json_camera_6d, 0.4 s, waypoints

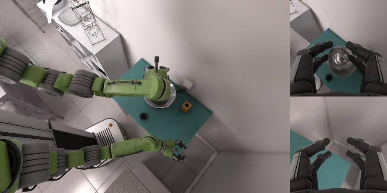R 230 345 882, 82 37 44, -23 91 -34, 36, tips 19 -26 146, 18 26 146, -18 26 147, -18 -26 147. L 56 -129 715, 6 -40 91, 100 3 -5, 27, tips 18 23 145, 18 -20 144, -18 -32 146, -18 31 146. Base. Camera 1065, -4 -36 -93
{"right": {"position": [0.230, 0.345, 0.882], "rotation": [0.524, -0.180, -0.832, -0.229, 0.912, -0.341], "gripper": 0.036, "thumb": [0.019, -0.026, 0.146], "index": [0.018, 0.026, 0.146], "middle": [-0.018, 0.026, 0.147], "ring": [-0.018, -0.026, 0.147]}, "left": {"position": [0.056, -0.129, 0.715], "rotation": [0.007, -0.914, -0.406, 0.998, 0.032, -0.055], "gripper": 0.027, "thumb": [0.018, 0.023, 0.145], "index": [0.018, -0.020, 0.144], "middle": [-0.018, -0.032, 0.146], "ring": [-0.018, 0.031, 0.146]}, "base": [0.000, 0.000, 0.000]}

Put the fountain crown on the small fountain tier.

{"right": {"position": [0.229, 0.346, 0.883], "rotation": [0.526, -0.182, -0.831, -0.227, 0.912, -0.343], "gripper": 0.037, "thumb": [0.019, -0.027, 0.146], "index": [0.018, 0.026, 0.147], "middle": [-0.018, 0.026, 0.147], "ring": [-0.018, -0.026, 0.147]}, "left": {"position": [0.092, -0.140, 0.716], "rotation": [0.058, -0.911, -0.408, 0.992, 0.100, -0.081], "gripper": 0.027, "thumb": [0.018, 0.023, 0.145], "index": [0.018, -0.020, 0.144], "middle": [-0.018, -0.020, 0.144], "ring": [-0.018, 0.020, 0.144]}, "base": [0.000, 0.000, 0.000]}
